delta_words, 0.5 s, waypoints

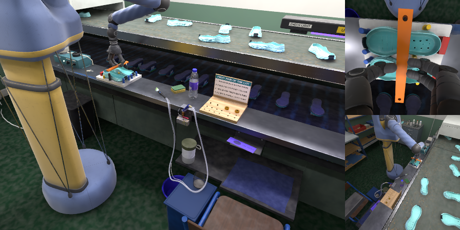R -439 708 1781, 3 100 0, -85 3 52, 21, tips 0 -24 159, 15 20 160, -15 20 160. Base. Camera 1562, 0 55 83, 100 -1 0

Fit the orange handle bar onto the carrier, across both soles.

R down 5 close 15t500505498i500496498m500497499 B500500500
